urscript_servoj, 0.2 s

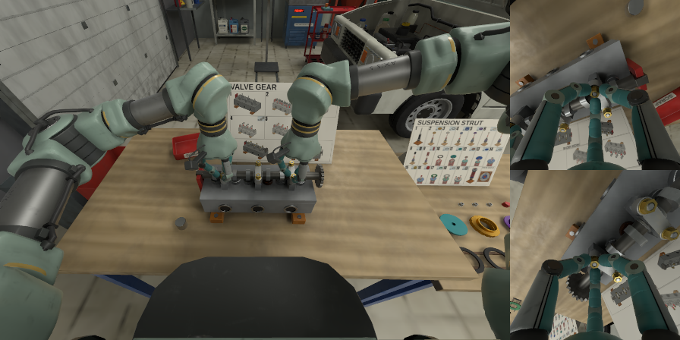R joints 115 27 -116 110 -98 83 -136, 453 -109 1017, 0 0 -100, 99 13 0, 14, tips 0 -16 147, 13 8 147, -13 8 147. L joints 84 26 -74 108 -140 132 125, 457 90 1016, 0 0 -100, -4 100 0, 15, tips 0 16 147, 13 -7 147, -13 -7 147. Torso joints 389. Base. Head 0 48. Camera 106 0 1421, 67 0 -75, 0 -100 0
servoj([2.0002, 0.4693, -2.0193, 1.9255, -1.7027, 1.4476, -2.3702]) # right
rq_move(229) # right
set_thumb([0.000, -0.016, 0.147]) # right
set_index([0.013, 0.008, 0.147]) # right
set_middle([-0.013, 0.008, 0.147]) # right
servoj([1.4626, 0.4558, -1.2833, 1.8902, -2.4435, 2.3058, 2.1808]) # left
rq_move(228) # left
set_thumb([0.000, 0.016, 0.147]) # left
set_index([0.013, -0.007, 0.147]) # left
set_middle([-0.013, -0.007, 0.147]) # left
set_torso([0.389])
set_base([0.000, 0.000, 0.0000])
set_head([-0.0015, 0.8360])

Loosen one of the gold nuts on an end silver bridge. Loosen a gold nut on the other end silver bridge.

servoj([1.9820, 0.4764, -1.9936, 1.9273, -1.7262, 1.4763, -1.8054]) # right
rq_move(217) # right
set_thumb([0.000, -0.019, 0.147]) # right
set_index([0.016, 0.009, 0.147]) # right
set_middle([-0.017, 0.010, 0.147]) # right
servoj([1.5251, 0.4714, -1.3705, 1.8920, -2.3233, 2.1788, 1.7049]) # left
rq_move(216) # left
set_thumb([0.000, 0.019, 0.147]) # left
set_index([0.017, -0.010, 0.147]) # left
set_middle([-0.017, -0.009, 0.147]) # left
set_base([0.000, 0.000, -0.0002])
set_head([-0.0032, 0.8339])
